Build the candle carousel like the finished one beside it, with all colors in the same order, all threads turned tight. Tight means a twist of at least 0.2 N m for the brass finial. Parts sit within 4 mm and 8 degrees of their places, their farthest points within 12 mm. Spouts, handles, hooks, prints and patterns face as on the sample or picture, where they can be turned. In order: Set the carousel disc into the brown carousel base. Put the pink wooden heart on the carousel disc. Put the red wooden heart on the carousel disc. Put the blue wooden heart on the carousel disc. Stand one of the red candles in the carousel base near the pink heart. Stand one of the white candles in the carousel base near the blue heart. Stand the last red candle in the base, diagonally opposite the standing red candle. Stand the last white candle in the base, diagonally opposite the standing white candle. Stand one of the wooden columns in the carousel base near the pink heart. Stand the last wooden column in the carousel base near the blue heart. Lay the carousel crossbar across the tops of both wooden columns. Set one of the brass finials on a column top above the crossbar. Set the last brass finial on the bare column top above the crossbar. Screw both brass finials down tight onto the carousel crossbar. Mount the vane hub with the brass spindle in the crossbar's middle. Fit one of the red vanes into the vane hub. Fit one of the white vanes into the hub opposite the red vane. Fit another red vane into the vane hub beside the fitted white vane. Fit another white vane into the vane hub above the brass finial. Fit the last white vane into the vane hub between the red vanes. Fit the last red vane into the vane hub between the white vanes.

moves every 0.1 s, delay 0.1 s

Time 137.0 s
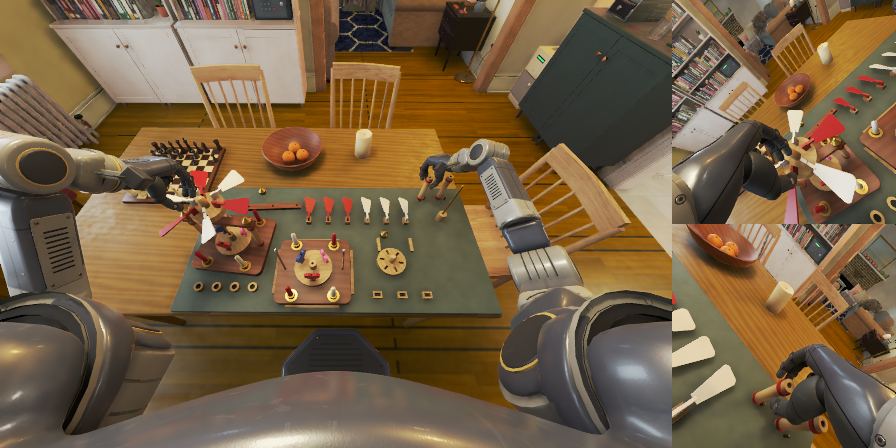C558 R585651383500600500466500594026t515527625i524568625m506567625r490540566l479539560e600605282 L418602325500600500483500402023t515473625i524434625m506434625r490460566l479461559e394608252 E500558

Rt500505500i500496500m500495500
Rt500505500i500496500m500495500
Rt499505500i500496500m500495500
Rt499501500i500495500m500499500
Ri500495500
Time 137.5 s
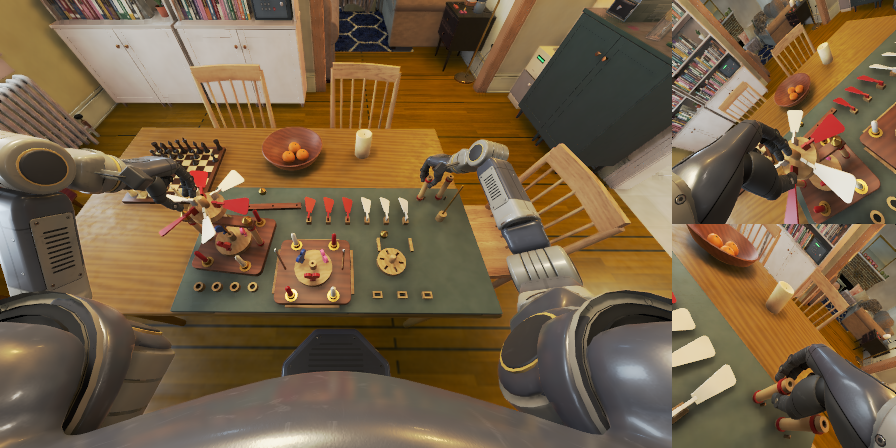C558 R585651383500600500466500594014t515532625i524562625m506560626r490540566l479539560e600605282 L418602325500600500483500402023t515473625i524434625m506434625r490460566l479461559e394608252 E500558

Ri500495500m500500499
Rt500506499i499500500m500497499
Rt501511497i499499499m500495498r500501499l500500499
Rt502515496i499497498m500494498r500500497l500500497
Ri499494498m500493498l501500497
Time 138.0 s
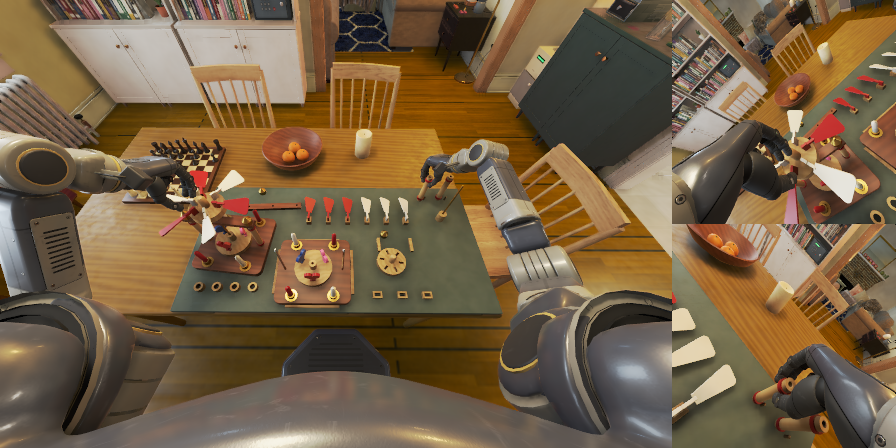C558 R585651383500600500466500594012t515533625i524560626m506560625r490540565l479539559e600605282 L418602325500600500483500402023t515473625i524434625m506434625r490460566l479461559e394608252 E500558

R500497499t501512496r500500497
R500494499m499493497r500500497l501501497
R500490499
R500488499r499500497l500500498
R501488499r499500497l500500498
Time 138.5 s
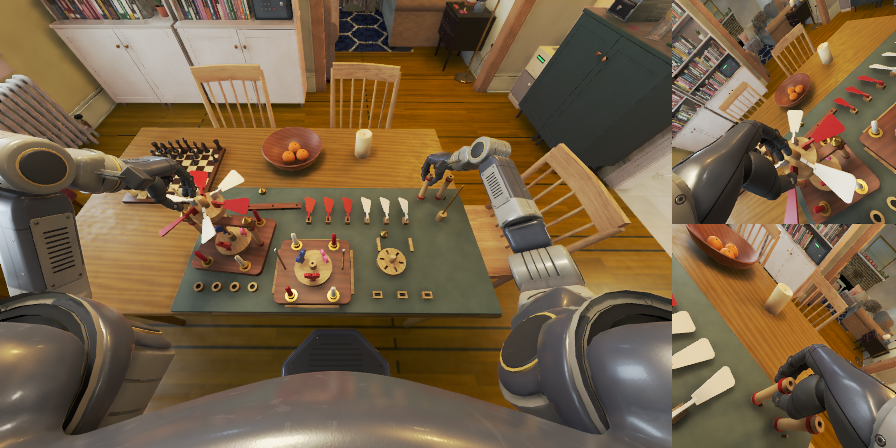C558 R585649383500600500466500594011t515534625i524560625m506560625r491540560l480540554e601605282 L418602325500600500483500402023t515473625i524434625m506434625r490460566l479461559e394608252 E500558

R500490499
R500494499
R500497499r500501499l500501499
hold
hold
R496492495500495500500r500501499l500501499
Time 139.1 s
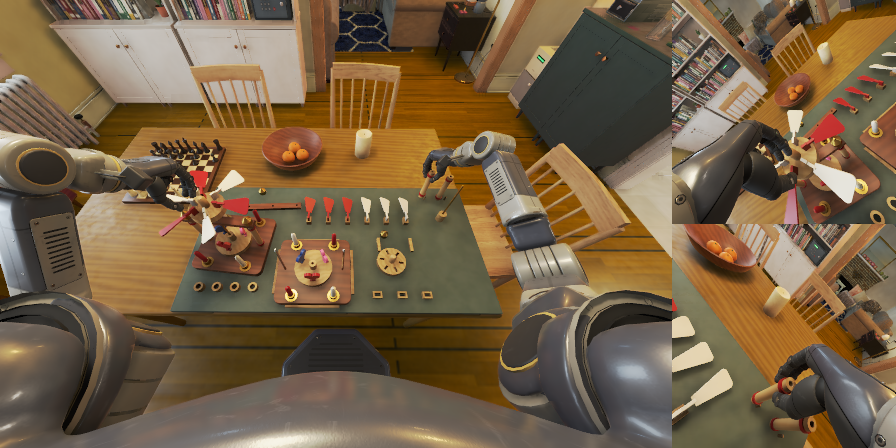C558 R585645383500600500466500594011t515534624i524560625m506560625r490540557l479541552e601604283 L418602325500600500483500402023t515473625i524434625m506434625r490460566l479461559e394608252 E500558

R491483490500490501500e506494499
R483479482500487501500e507496495
R475478474500486500500i499494498r500502499e506501491
R470479469500486500500e504505489
R466480466500486501500e503505489
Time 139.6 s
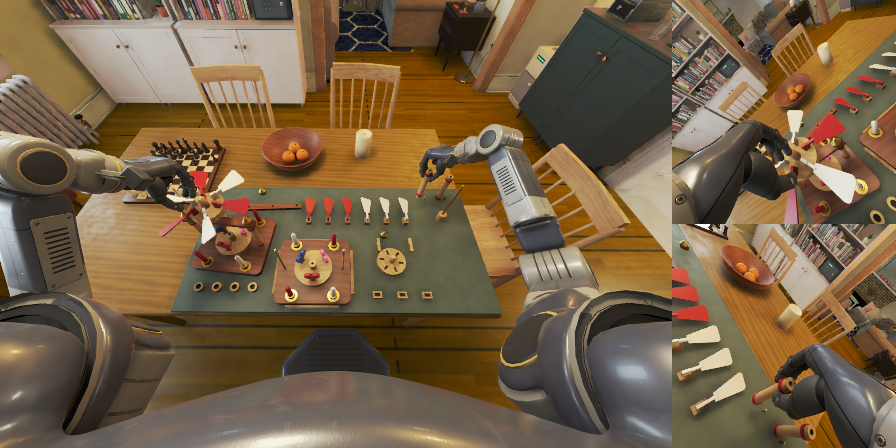C558 R578637376500600501450499587011t515534624i524560625m506560625r490542556l478542551e604603280 L418602325500600500483500402023t515473625i524434625m506434625r490460566l479461559e394608252 E500558

R465481465500486501500e502505491
R465481465500486501500e501504493
R464481465500486501500e501503496
R464481465500486500500
R464482465499486500500
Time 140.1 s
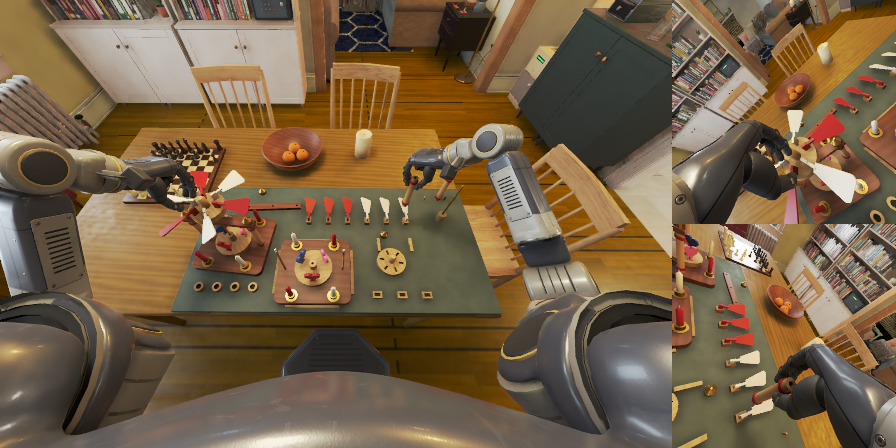C558 R559627358499600502429498571011t515534624i524560625m506560625r490543556l478542551e606606275 L418602325500600500483500402023t515473625i524434625m506434625r490460566l479461559e394608252 E500558

R465482465499486501500
R465482464500486501500
R465481465500486501500
R465481465500485500500e498493511
R465481465500486500500t500512497e497491514
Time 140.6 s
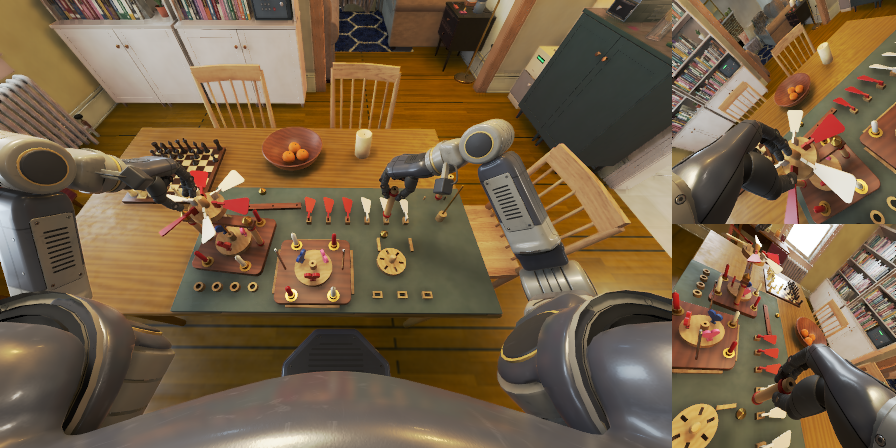C558 R539617339498600501413497550011t515534624i524560625m506560625r490543556l478542551e604606276 L418602325500600500483500402023t515473625i524434625m506434625r490460566l479461559e394608253 E500558

R465482465499486501500e494492516
R465482466500486501500e492492519
R466483466500486501500
R467486467500486501500
R472491471500486501500
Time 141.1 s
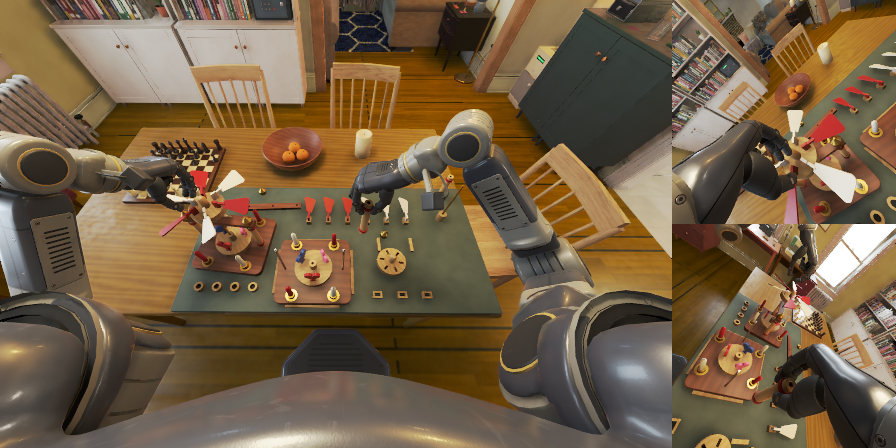C558 R520607321497600501403497525011t515534625i524559625m506560625r490543556l478542551e601602285 L418602325500600500483500402023t515473625i524434625m506434625r490460566l479461559e394608253 E500558

R478497477500486500500
R486504485500488500500
R493509492500490501500
R498507496
hold
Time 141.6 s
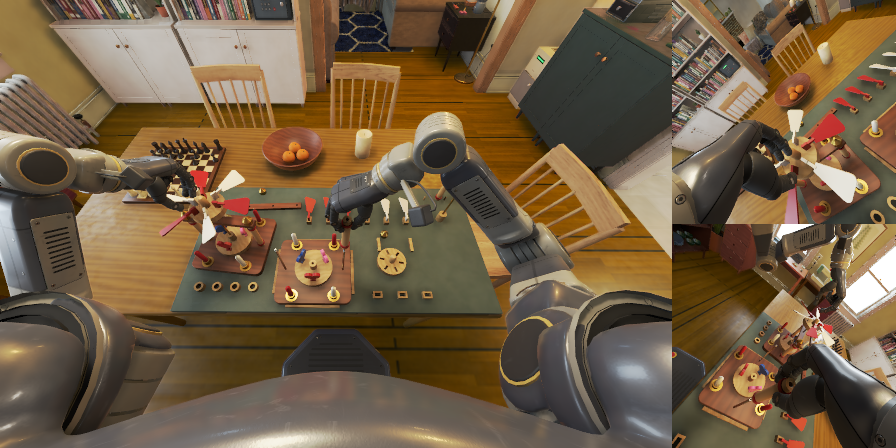C558 R509607311497600500400497501011t515534625i524559625m506560625r490543556l478542551e596601291 L419602325500600500483500402023t515473625i524434625m506434625r490460566l479461559e394608253 E500558

R501499499500500500500
hold
R501500499
R500503499
R499506499501500499500
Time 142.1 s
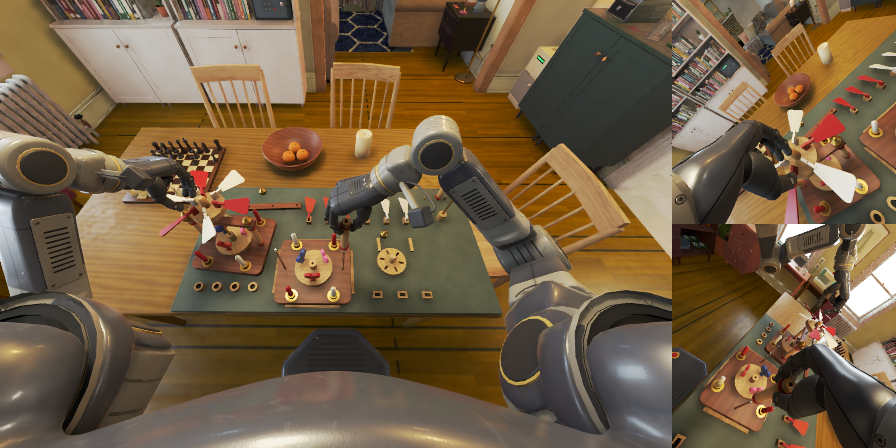C558 R509608310496600500400496500011t515534625i524559625m506560625r490543556l478542551e595602290 L419602325500600500483500402023t515473625i524434625m506434625r490460566l479461559e394608253 E500558

R500507498
R500507498
R501508499
R501508499
R501505499
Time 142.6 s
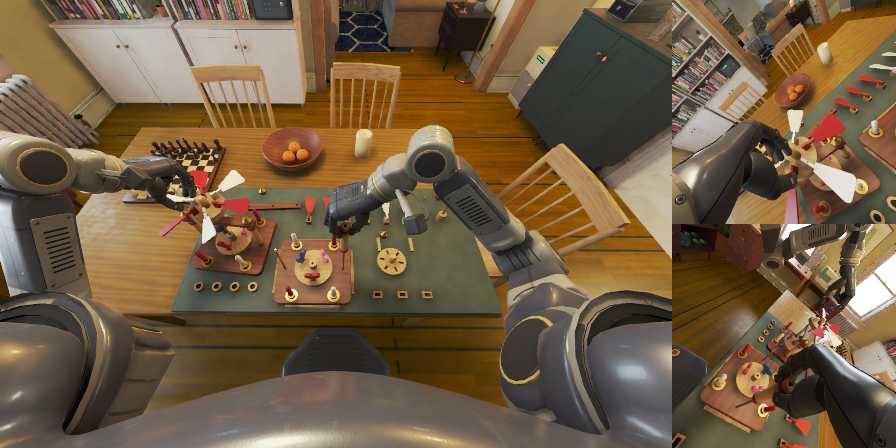C558 R509612310497600501400497500011t515534625i524559625m506560625r490543556l478542551e595604289 L419602325500600500483500402023t515473625i524434625m506434625r490460566l479461559e394608253 E500558

hold
hold
R500515499e502505493
R500530499e502514483
R501536499500500500500
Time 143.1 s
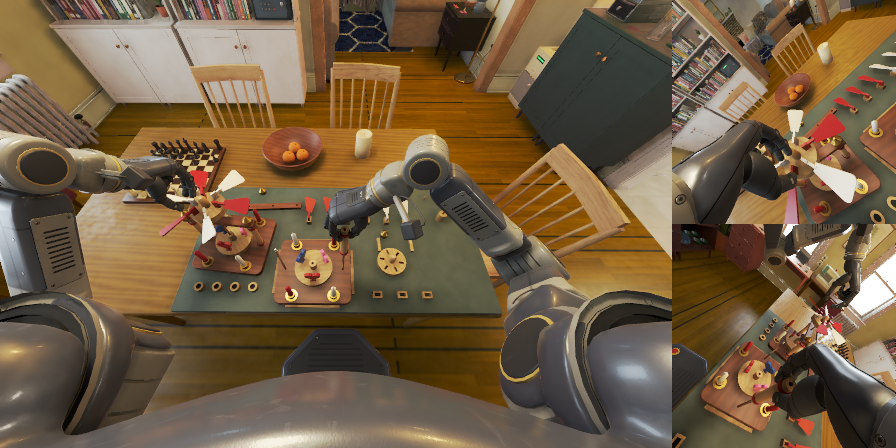C558 R509618310498600501400498500011t515534625i524559625m506560625r490543556l478542551e596606286 L419602325500600500483500402023t515473625i524434625m506434625r490460566l479461559e394608253 E500558

R501536499
R501536499
R501535499
R501535499
R500534499t499512496i499494498m500495498e498510483
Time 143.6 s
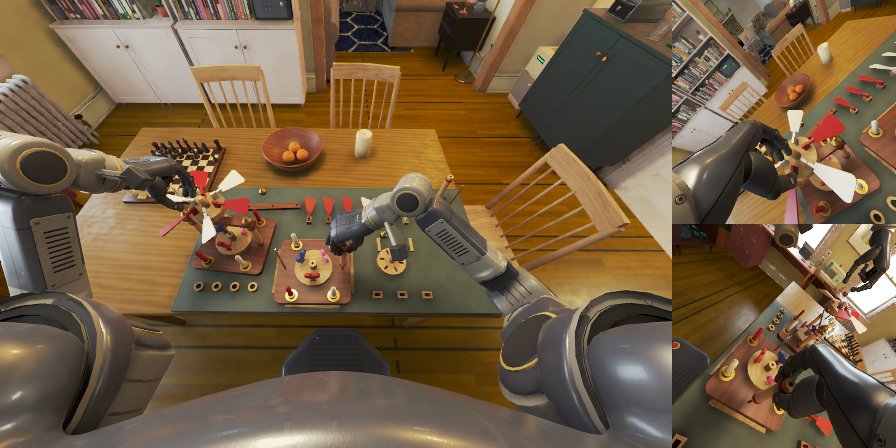C558 R509638310498600501400498500011t515534625i524559625m506560625r490543556l478542551e594616274 L419602325500600500483500402023t515473625i524434625m506434625r490460566l479461559e394608253 E500558

R500523499e499505489
R501511499
R501504499
hold
hold
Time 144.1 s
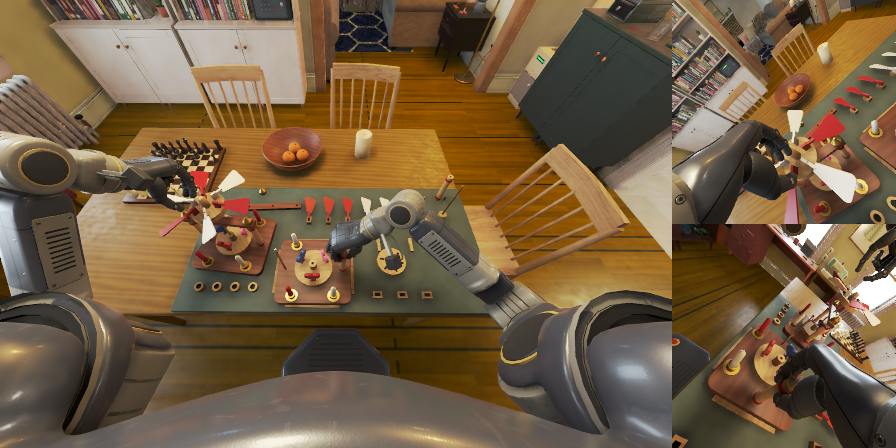C558 R509647310498600501400498500012t514533625i524559625m506560626r490543556l478542551e594620268 L419602325500600500483500402023t515473625i524434625m506434625r490460566l479461559e394608253 E500558

Rt501506498i499497499m500497499
Rt500501500i500500501m500499500
Rt500499500i500502500m500502500
Rt500498500i500503500m500503500
Rt500497500i500504500m500504500
Rt500492500i500507500m500507500r500499502l500499501
Rt501494500m500505500r500497503l500499503
Rr500498506l500499503
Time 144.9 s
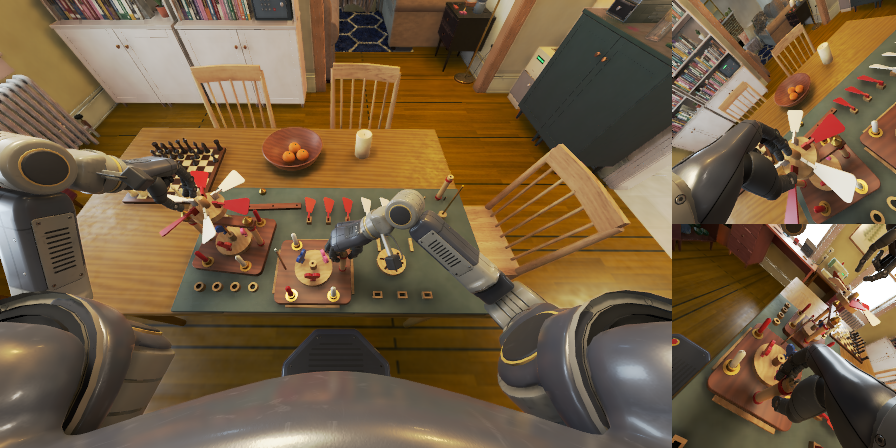C558 R509647310498600501400498500025t513527625i524566626m506567626r490542557l478541552e594620268 L419602325500600500483500402023t515473625i524434625m506434625r490460566l479461559e394608253 E500558

Rr500499504l501499506
hold
Rr500500502l501499504
hold
R500499499r500500502
R500497499r500500502
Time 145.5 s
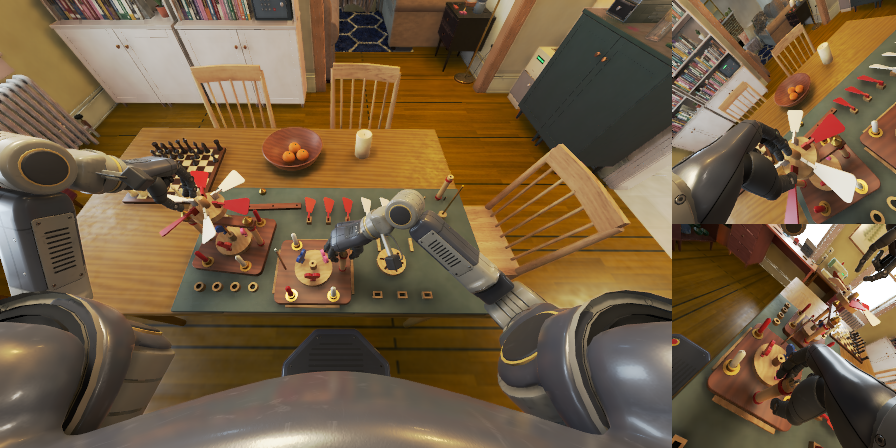C558 R509647310498600501400498500029t514525625i524568625m506568626r490540563l479539559e594620268 L419602325500600500483500402023t515473625i524434625m506434625r490460566l479461559e394608253 E500558

R501492499r500500502
R501485499
R501480499
R501477499
R500482499
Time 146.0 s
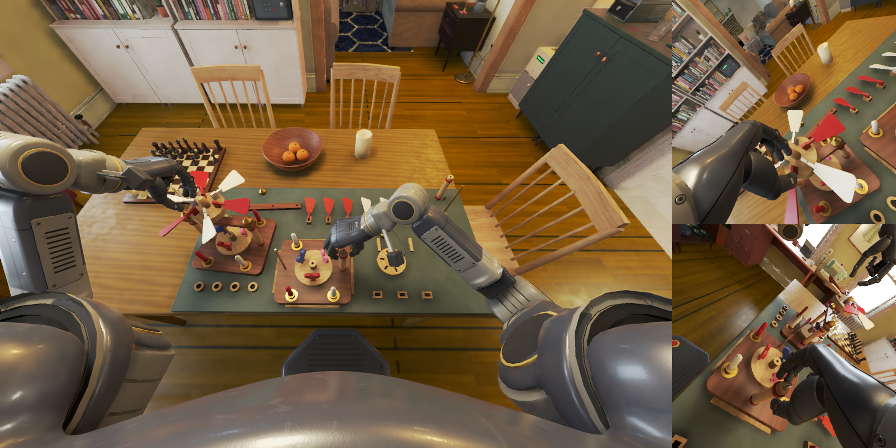C558 R509641310498600501400498500029t514525625i524568625m506568626r490540565l479539559e594618271 L419602325500600500483500402023t515473625i524434625m506434625r490460566l479461559e394608253 E500558

R500491499r500500501
hold
hold
hold
hold
R507494504500506500500t501497500i500503500m500503500
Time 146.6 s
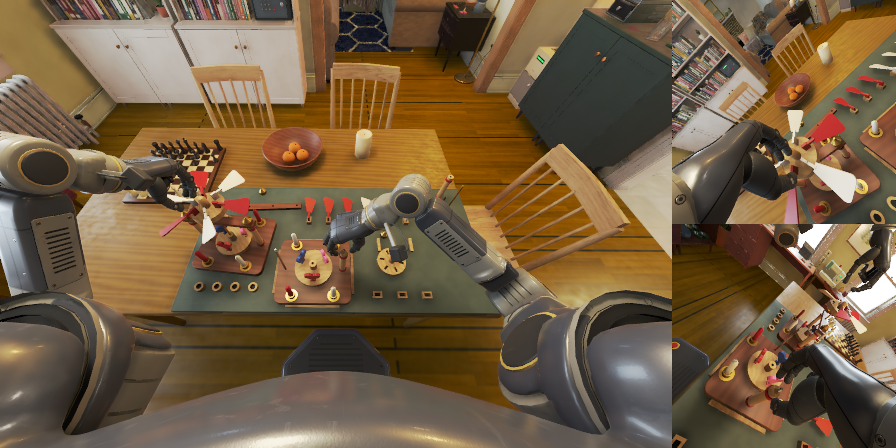C558 R509636310498600501400498500029t514525625i524568625m506568626r490540566l479539559e594616274 L419602325500600500483500402023t515473625i524434625m506434625r490460566l479461559e394608253 E500558

R515488510500513500500t501491500i500509500m500509500
R525489518500516500500
R534493525500517500500
R540496530499518500500e513496489
R543499533499518499500
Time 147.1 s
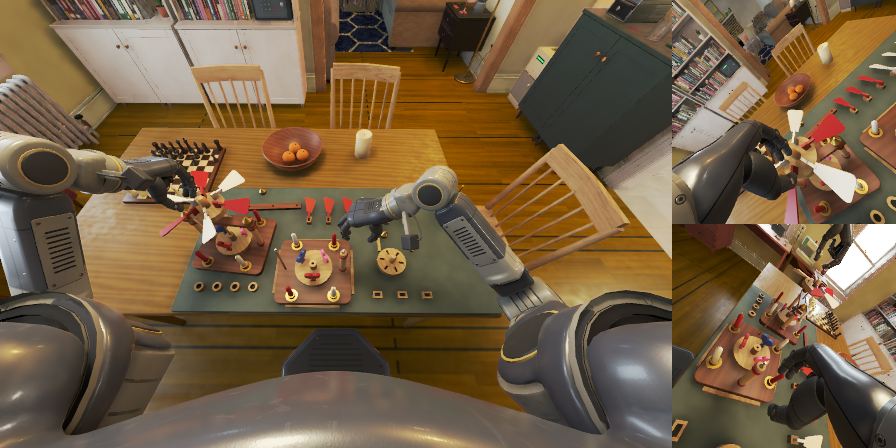C558 R521632320498600501403498525046t515516625i524577625m506577626r490540566l479539559e598616270 L419602325500600500483500402023t515473625i524434625m506434625r490460566l479461559e394608253 E500558

R544501534500518499500
R545501534500518500500
R545501533500518500500
R544501533500518499500
R544501533500518499500e508492502
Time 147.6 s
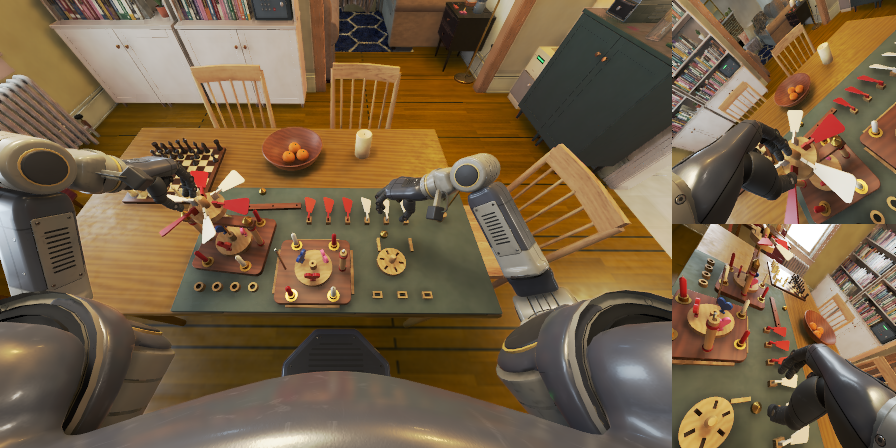C558 R545633338498600500417499556046t515516625i524577625m506577626r490540566l479539559e603614265 L418602325500600500483500402023t515473625i524434625m506434625r490460566l479461559e394608253 E500558

R544501534500518499500e509490504
R544501534501518500500e507491506
R543501533501518500500e505491508
R544501533500518499500
R544500533500518499500
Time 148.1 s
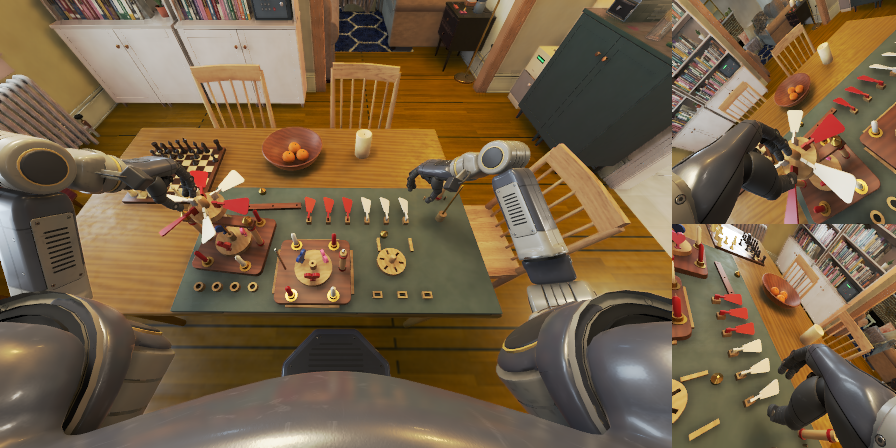C558 R569633357499600500441499581046t515516625i524577625m506577626r490540566l479539559e606609267 L418602325500600500483500402023t515473625i524434625m506434625r490460566l479461559e394608253 E500558

R543500533500518499500
R543501533500518499500
R542503532501517500500
R540505530501518500500e500486517
R533507526500518499500e499488515
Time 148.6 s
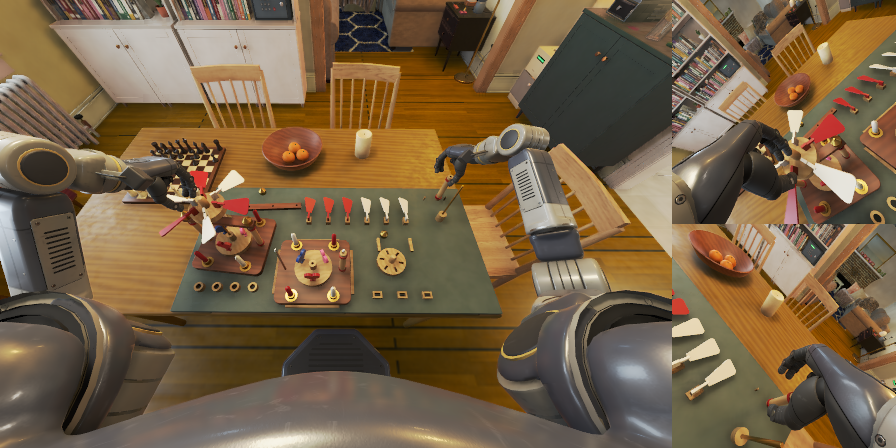C558 R593635376499600500471500596046t515516625i524577625m506577626r490540566l479539559e607603276 L418602325500600500483500402023t515473625i524434625m506434625r490460566l479461559e394608252 E500558

R525510520500517499500e496493513
R515512512501516499500e496499507
R507512505501513499500
R502508501500507499500
hold
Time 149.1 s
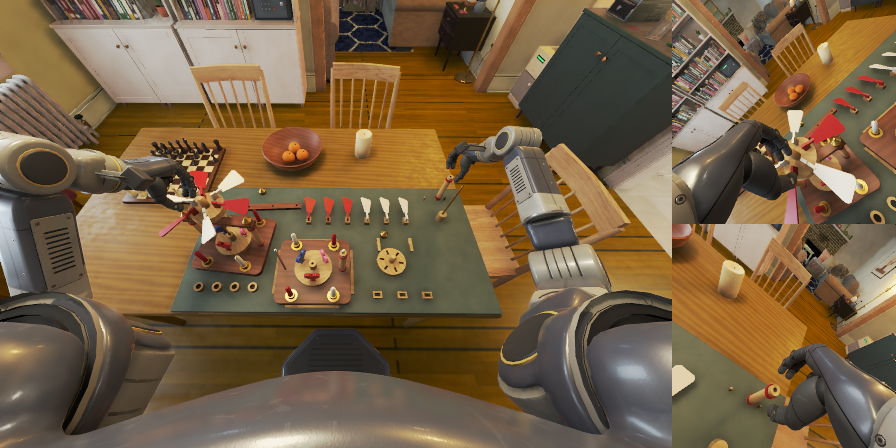C558 R603641384500600499499501600046t515516625i524577625m506577626r490540566l479539559e606600281 L418602325500600500483500402023t515473625i524434625m506434625r490460566l479461559e394608252 E500558

hold
R499499498501500500500
hold
hold
R500505500t500507500i500496500m500495500
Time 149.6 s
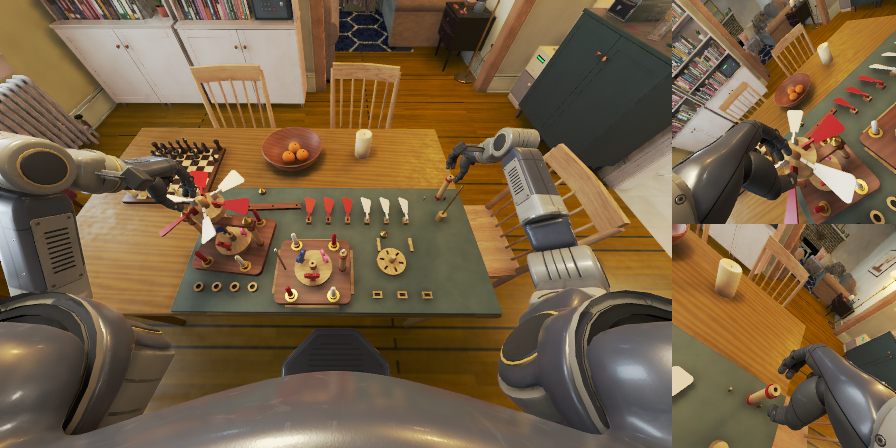C558 R603641384500600500500500600046t515516625i524577625m506577626r490540566l479539559e606600280 L418602325500600500483500402023t515473625i524434625m506434625r490460566l479461559e394608252 E500558

R500511501i500495500m500494500
R500519500t500507500i500495500m500494500
R500523500t500506500i500495500m500494500
R500519499t500505500i500495500m500494500
R499512499t500505500i500495500m500494500
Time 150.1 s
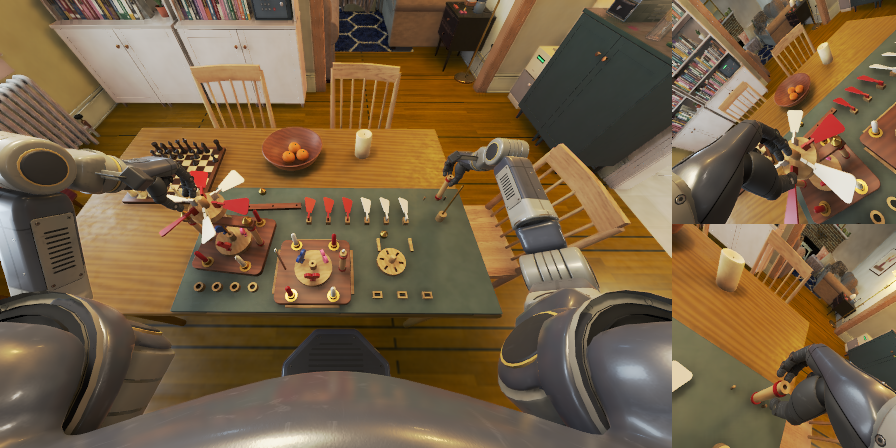C558 R603649384500600500500500600029t515525625i524570625m506569626r490540566l479539559e604603280 L418602325500600500483500402023t515473625i524434625m506434625r490460566l479461559e394608252 E500558

R499505499t500505500i500495500m500494500
Rt500505500i500495500m500494500
Rt499506500i500494500m500494500
Rt499506500i500494500m500494500
Rt500501499i500494500m500499499
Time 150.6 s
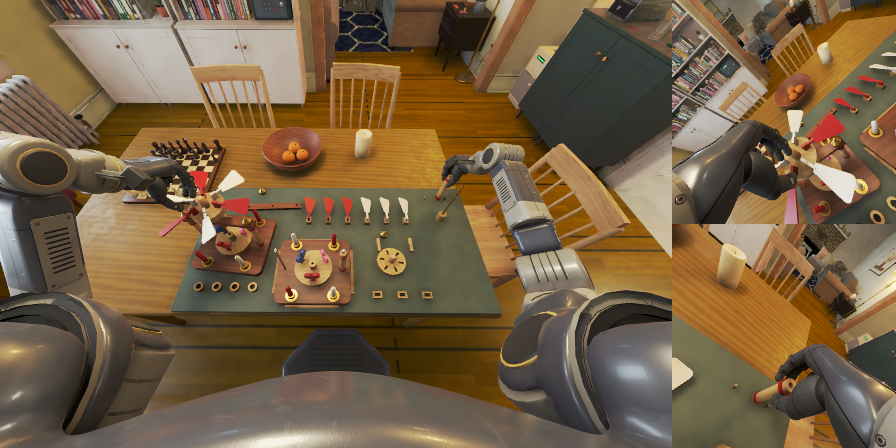C558 R603652384500600500500500600015t515532625i524561626m506561627r490540566l479539559e603604280 L418602325500600500483500402023t515473625i524434625m506434625r490460566l479461559e394608252 E500558

Rt500500499
Rt500509498i499498499m500495498r500500499
Rt501514497i499498499m500493498r500500497l500500498
Rt501512497m500494498
R500499499t501511497i499496498m500493497r500500497l501500497
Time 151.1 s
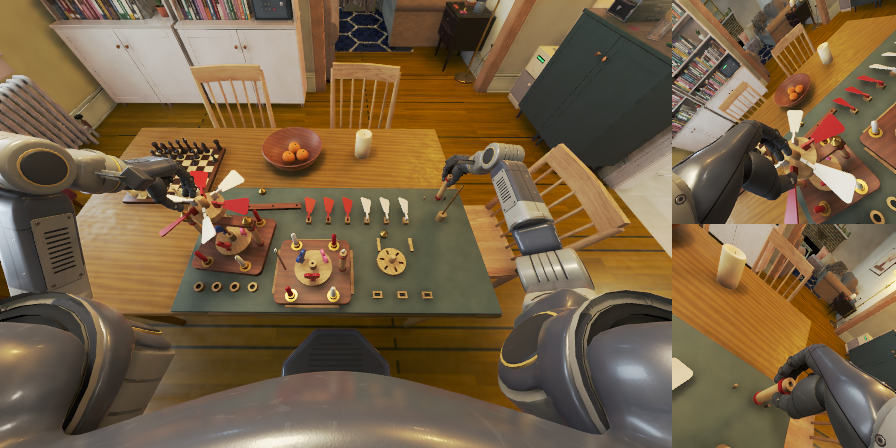C558 R603652384500600500500500600011t515534625i524559626m506560626r490540564l479539558e603604280 L418602325500600500483500402023t515473625i524434625m506434625r490460566l479461559e394608252 E500558

R500497499r500500497
R500494499l501500498
R500490499r500500497l500500498
R500487499
R500487499t500510497r499500497l500500498
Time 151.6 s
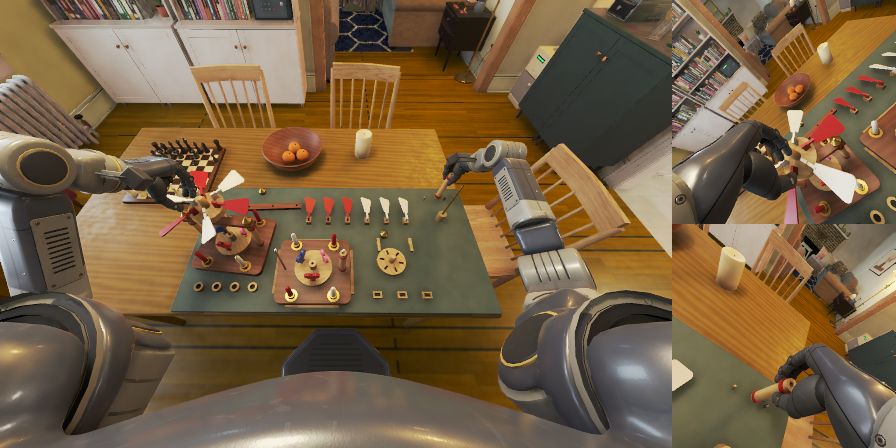C558 R603649384500600500500500600011t515534625i524559625m506560626r491540560l479539555e603603280 L418602325500600500483500402023t515473625i524434625m506434625r490460566l479461559e394608252 E500558

R500490499
R500494499
Rr500501499l500501499
hold
hold
R495492496500498499500r500502499l500501499
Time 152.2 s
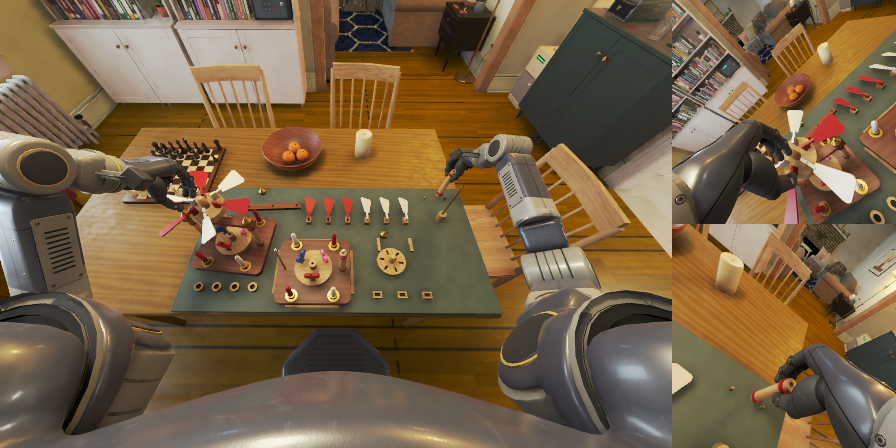C558 R603646384500600500500500600011t515533625i524559625m506560626r490541558l479540552e604602280 L418602325500600500483500402023t515473625i524434625m506434625r490460566l479461559e394608252 E500558

R487484492500495499500
R477481487500494500500e505500494
R467482481500493500500e504503491
R459484477500492500500e501507490
R455485475500493500500t500512496l500501500e499508492
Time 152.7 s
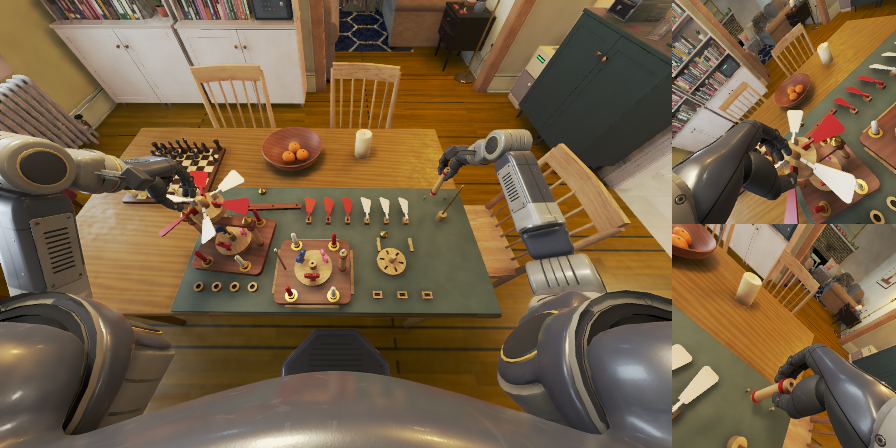C558 R591638378501600500490500600011t515533625i524559625m506560626r490542557l478541551e606603277 L418602325500600500483500402023t515473625i524434625m506434625r490460566l479461559e394608252 E500558

R454486474500493500500t500513496i499495499m500492497r499501499
R454486474500492500500t500514496
R454486475500492500500i499494498
R454487475499493500500m499491496
R454487475499493500500e496500505
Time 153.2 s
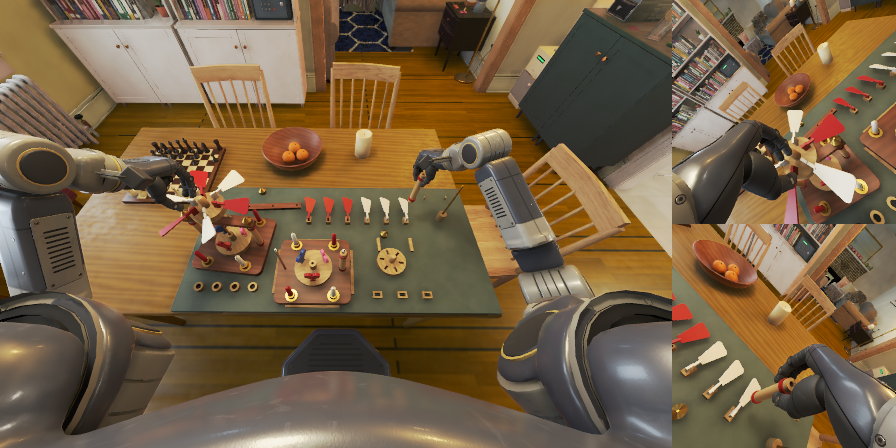C558 R566630365501600501476499597011t515534625i524559625m507560626r489543556l478542551e604608274 L418602325500600500483500402023t515473625i524434625m506434625r490460566l479461559e394608253 E500558

R454487474500492500500e496499507
R454486474500492500500e494499510
R454487474500493500500e491499513
R454487475500493500500e490497516
R454487475500492500500
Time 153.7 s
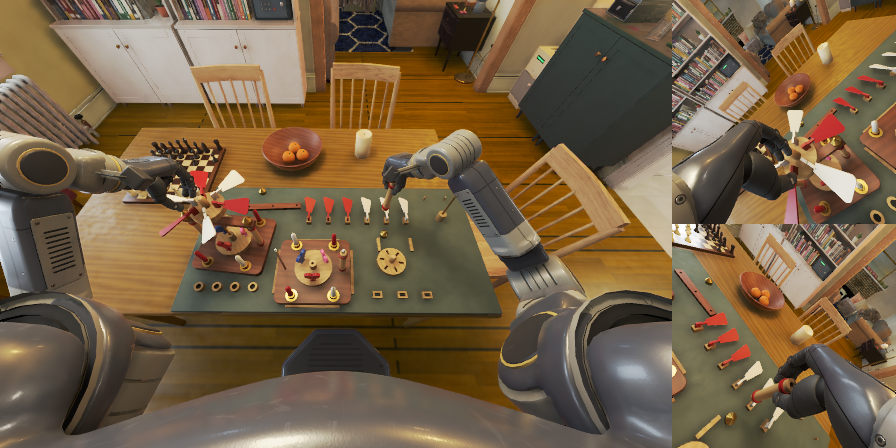C558 R540623351502600502463499593011t515534625i524559625m506560626r489543556l478542551e601608278 L418602325500600500483500402023t515473625i524434625m506434625r490460566l479461559e394608253 E500558

R455486475500492499500
R455486475500493500500
R454486474500493500500t501512496i499496499m500492497l500500499
R454487474500492500500t501511497i499497499m500493497e477489527
R454487474500492500500t501510497l501500500e475487527
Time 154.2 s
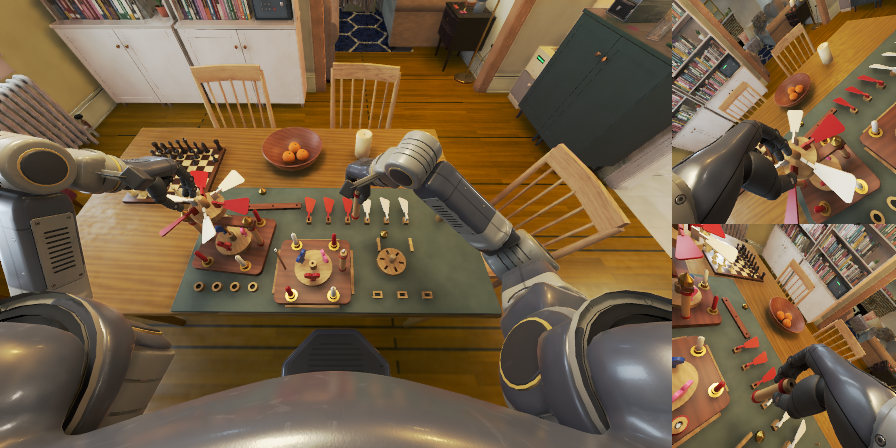C558 R515616338503600502450499587011t515534625i524559625m506560626r489543556l478542551e592605290 L419602325500600500483500402023t515473625i524434625m506434625r490460566l479461559e394608253 E500558

R455487474500493500500e470487526
R455487474500493500500t500510497e466487525
R455487475500492500500e463486523
R455486475500492500500e460485521
R455486474500493500500e458483518
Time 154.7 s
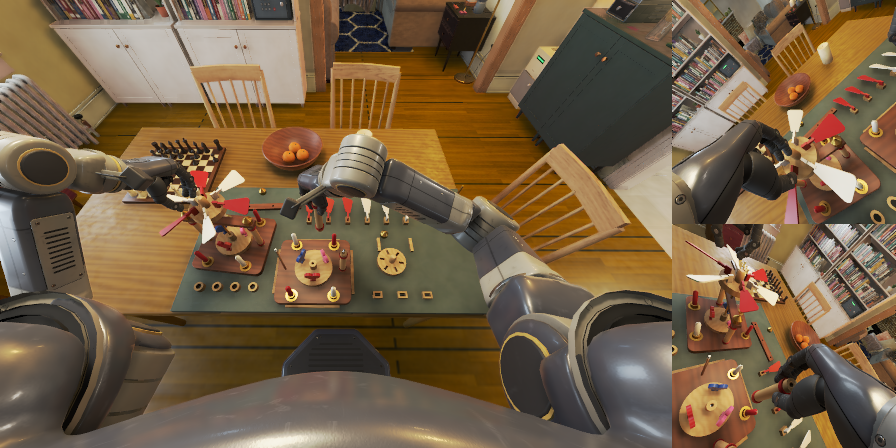C558 R490609324503600503438500579011t515534625i524559625m506560626r489543556l478542551e575598304 L419602325500600500483500402023t515473625i524434625m506434625r490460566l479461559e394608252 E500558

R456489474500493500500
R458491476500493500500
R464495479501492501500
R472500483501492501500
R483507489500494500500
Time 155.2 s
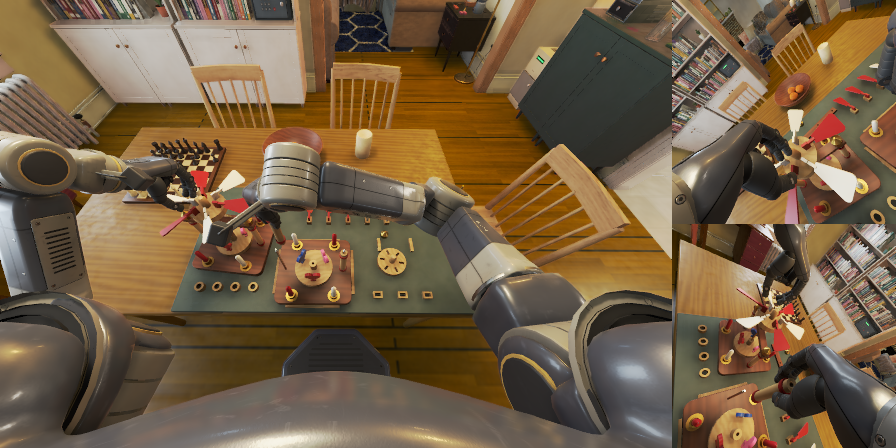C558 R467605312503600504428500569011t515534625i524559625m506560626r489543556l478542551e553590311 L419602325500600500483500402023t515473625i524434625m506434625r490460566l479461559e394608253 E500558

R493510494500495500500
R498507497
hold
hold
hold
R502503500500500501500
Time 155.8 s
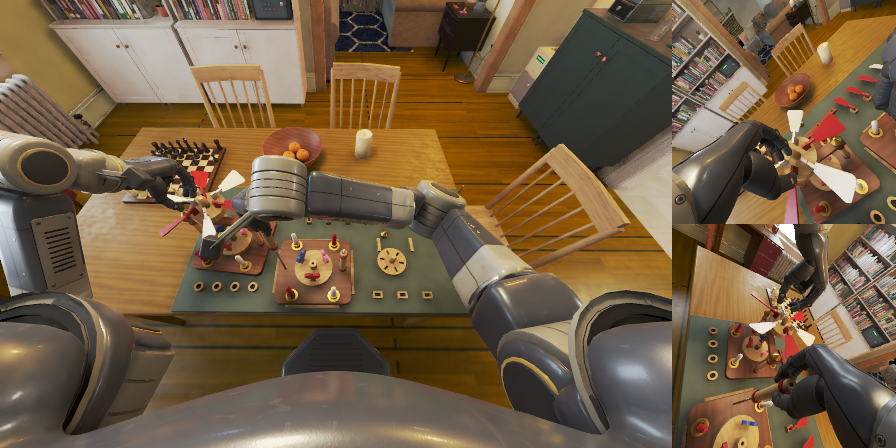C558 R463608310503600504424500565011t515534625i524559625m506560626r489543556l478542551e550592310 L419602325500600500483500402023t515473625i524434625m506434625r490460566l479461559e394608253 E500558

R503507502
R502508501
R501507500
R501507499
R501507499e505502500
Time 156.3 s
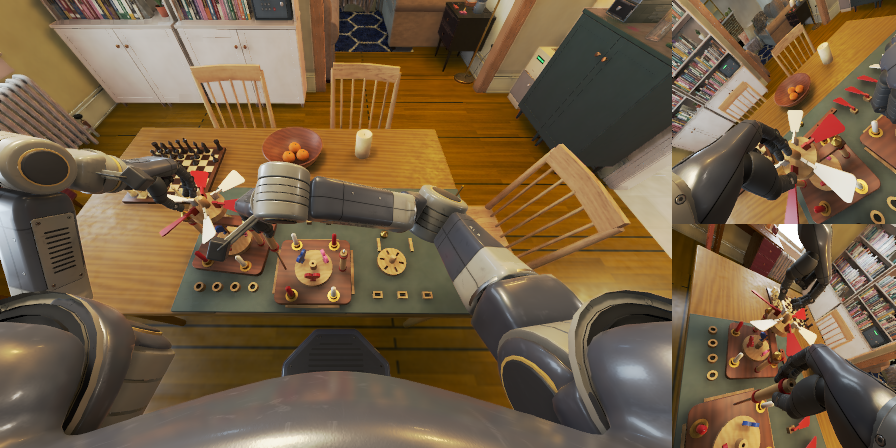C558 R464611311502600504424499565011t515534625i524559625m506560626r489543556l478542551e552594309 L419602325500600500483500402023t515473625i524434625m506434625r490460566l479461559e394608252 E500558

R501504499
R501501499
hold
hold
R501515499
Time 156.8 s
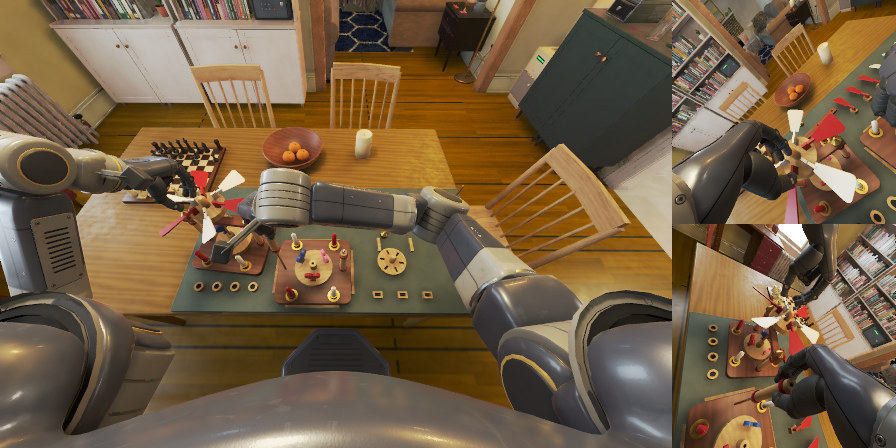C558 R464614311502600504424499565011t515534625i524559625m506560626r489543556l478542551e553594309 L419602325500600500483500402023t515473625i524434625m506434625r490460566l479461559e394608253 E500558

R501530499
R502536499
R502536499
R501536499e510515489
R501535499e510513490
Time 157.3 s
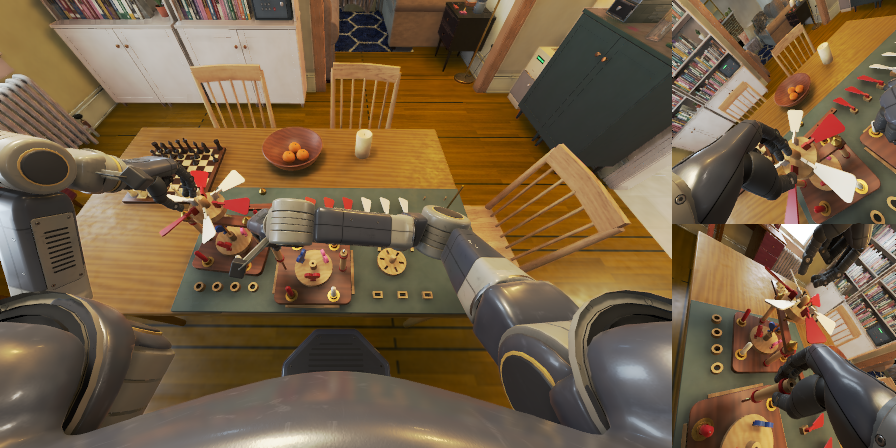C558 R464630311503600504424499565011t515534625i524559625m506560626r489543556l478542551e556603304 L419602325500600500483500402023t515473625i524434625m506434625r490460566l479461559e394608253 E500558

R501535499e509514489
R501534499e507514489
R501523499
R501511499
R501504500
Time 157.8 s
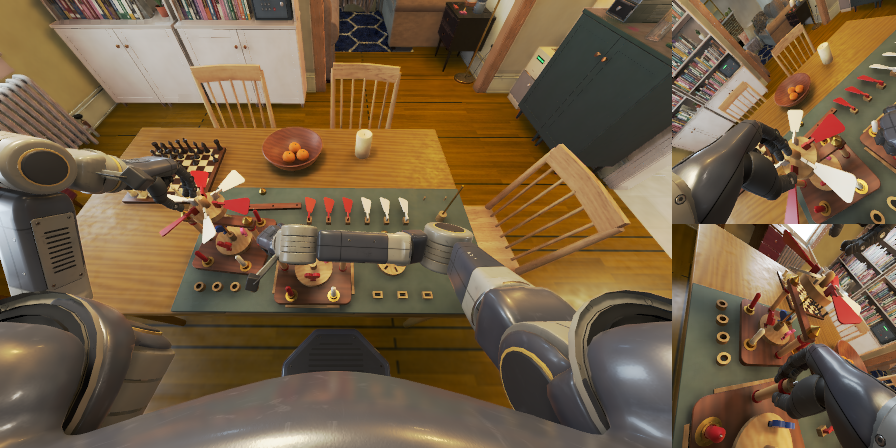C558 R464646311502600504424499565011t515533625i524559625m506560626r489543556l478542551e560610298 L419602325500600500483500402023t515473625i524434625m506434625r490460566l479461559e394608253 E500558

hold
hold
Rt500506498i500498499m500497499
Rt500499500i500499500m500499500
Rt500499500i500502500m500502500
Rt500498500i500503500m500503500
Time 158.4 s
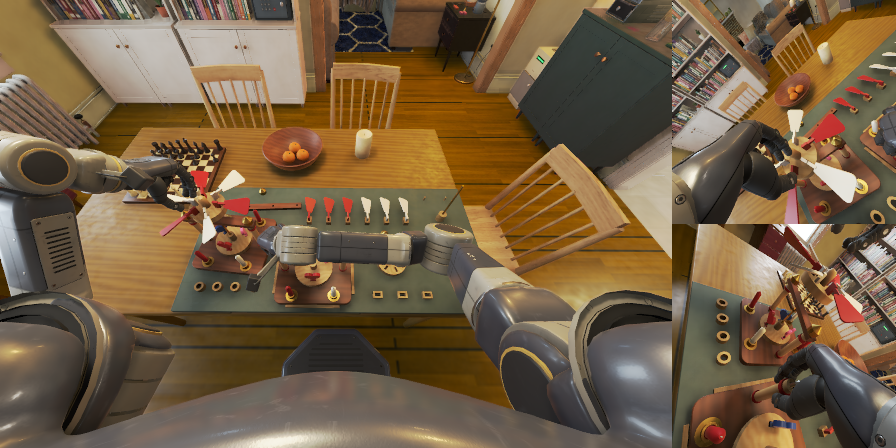C558 R464647311502600504424499565013t515532625i524559625m506560626r489543556l478542551e561610298 L419602325500600500483500402023t515473625i524434625m506434625r490460566l479461559e394608253 E500558

Rt500497500i500504500m500504500
Rt500493499i500508500m500508499r500499502l500499501
Ri500506500m500506499r500500504l501498505
Rt500497500r500499504l500499503
Rl501498503
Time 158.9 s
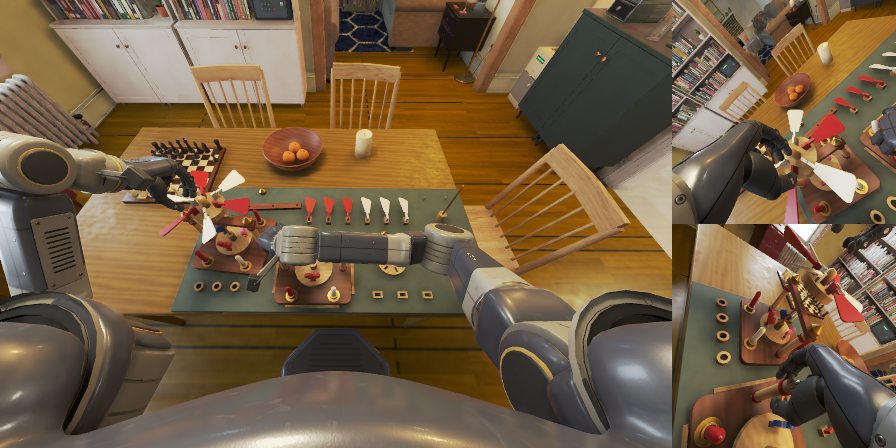C558 R464647311502600504424499565028t515525624i524568625m506568625r490543559l478540554e561610298 L419602325500600500483500402023t515473625i524434625m506434625r490460566l479461559e394608253 E500558

Rr501497504l501498503
hold
Rr500499505
R501498499r500500502l500500502
R501497499r500500502
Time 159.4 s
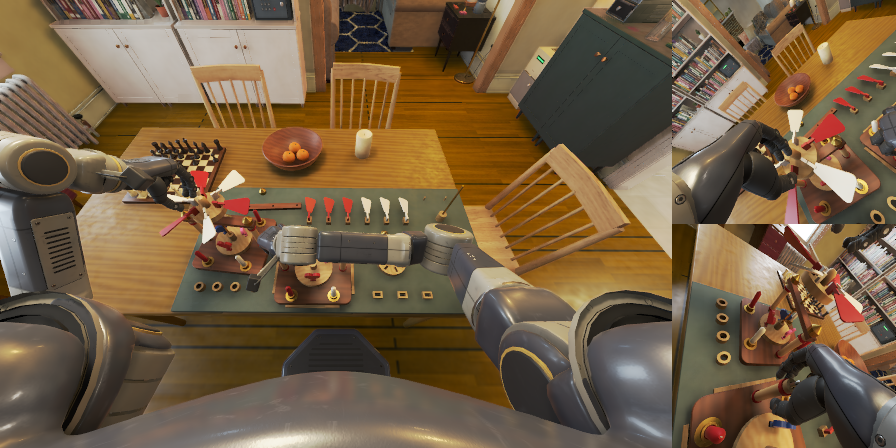C558 R464647311502600504424499565029t515525625i524568625m506569625r490540565l479538558e561610298 L419602325500600500483500402023t515473625i524434625m506434625r490460566l479461559e394608253 E500558

R501492499r500500501
R501485499l500501501
R501480499
R501477499
R501481499
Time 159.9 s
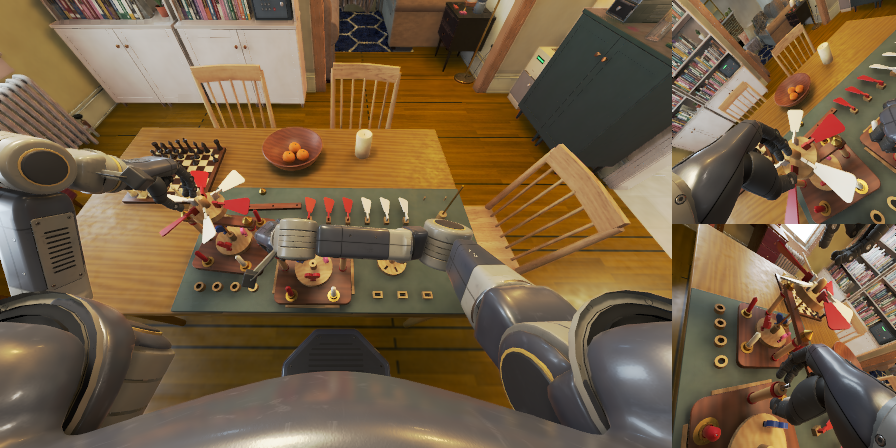C558 R464640311502600504424499565029t515525625i524568625m506569625r490540566l478539559e560608300 L419602325500600500483500402023t515473625i524434625m506434625r490460566l479461559e394608253 E500558

R501490499
hold
hold
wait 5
R501493499t500492499i500508500m500508500
R501486499i500509500m500509500e499492506
